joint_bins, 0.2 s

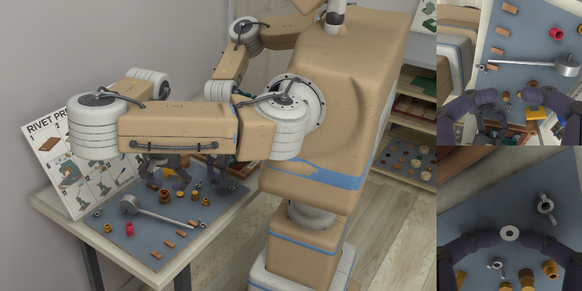R joints 81 -5 -119 91 -57 -15 44, 308 -25 15, 8 9 -99, -77 64 0, 25, tips 0 -21 130, 0 20 130. L joints 98 40 -101 125 -72 -1 6, 322 201 166, 3 -17 -98, 98 18 0, 25, tips 0 21 130, 0 -21 131. Torso joints 559. Base. Camera -170 881 853, 38 -74 -56, -89 -46 0

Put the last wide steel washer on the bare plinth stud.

125 128 126 125 130 127 125 50 128 128 128 128 128 128 128 128 128 128 128 128 128 50 128 128 128 128 128 128 128 128 128 128
